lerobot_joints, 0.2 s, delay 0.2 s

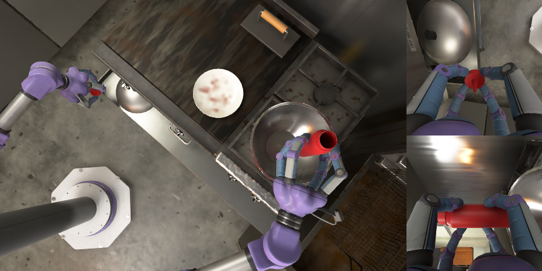R joints 46 37 48 -88 52 -46, 884 -574 1166, 94 33 -1, -23 66 -71, 72, tips 0 -47 177, 45 -2 177, -3 44 177, -43 4 177. L joints 9 -6 87 31 -96 68, 602 179 708, 27 -13 -96, -76 -64 -12, 40, tips 0 31 178, 30 0 178, 0 -28 178, -30 0 178. Camera 655 -412 1888, 9 9 -99, 66 -75 -1
{"right_j1.pos": 45.9, "right_j2.pos": 37.3, "right_j3.pos": 47.6, "right_j4.pos": -88.2, "right_j5.pos": 51.9, "right_j6.pos": -46.0, "right_grip.pos": 37, "right_thumb_x.pos": 0.0, "right_thumb_y.pos": -47.4, "right_thumb_z.pos": 176.7, "right_index_x.pos": 45.5, "right_index_y.pos": -2.2, "right_index_z.pos": 176.9, "right_middle_x.pos": -2.9, "right_middle_y.pos": 43.7, "right_middle_z.pos": 176.8, "right_ring_x.pos": -43.2, "right_ring_y.pos": 3.8, "right_ring_z.pos": 176.6, "left_j1.pos": 9.2, "left_j2.pos": -5.9, "left_j3.pos": 86.5, "left_j4.pos": 30.7, "left_j5.pos": -96.2, "left_j6.pos": 68.4, "left_grip.pos": 20, "left_thumb_x.pos": 0.0, "left_thumb_y.pos": 31.2, "left_thumb_z.pos": 177.7, "left_index_x.pos": 29.9, "left_index_y.pos": -0.3, "left_index_z.pos": 178.3, "left_middle_x.pos": -0.2, "left_middle_y.pos": -28.0, "left_middle_z.pos": 177.9, "left_ring_x.pos": -29.9, "left_ring_y.pos": -0.2, "left_ring_z.pos": 178.3}

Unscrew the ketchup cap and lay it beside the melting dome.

{"right_j1.pos": 50.9, "right_j2.pos": 37.8, "right_j3.pos": 39.1, "right_j4.pos": -87.5, "right_j5.pos": 52.4, "right_j6.pos": -49.7, "right_grip.pos": 29, "right_thumb_x.pos": -2.0, "right_thumb_y.pos": -29.7, "right_thumb_z.pos": 170.0, "right_index_x.pos": 18.2, "right_index_y.pos": 17.8, "right_index_z.pos": 164.6, "right_middle_x.pos": 17.5, "right_middle_y.pos": 16.6, "right_middle_z.pos": 163.5, "right_ring_x.pos": -17.2, "right_ring_y.pos": -17.2, "right_ring_z.pos": 163.6, "left_j1.pos": 9.2, "left_j2.pos": -5.9, "left_j3.pos": 86.5, "left_j4.pos": 30.8, "left_j5.pos": -96.2, "left_j6.pos": 68.5, "left_grip.pos": 12, "left_thumb_x.pos": 0.0, "left_thumb_y.pos": 6.3, "left_thumb_z.pos": 163.7, "left_index_x.pos": -3.9, "left_index_y.pos": 0.1, "left_index_z.pos": 158.3, "left_middle_x.pos": 0.8, "left_middle_y.pos": 2.1, "left_middle_z.pos": 160.8, "left_ring_x.pos": 5.1, "left_ring_y.pos": 2.7, "left_ring_z.pos": 157.3}
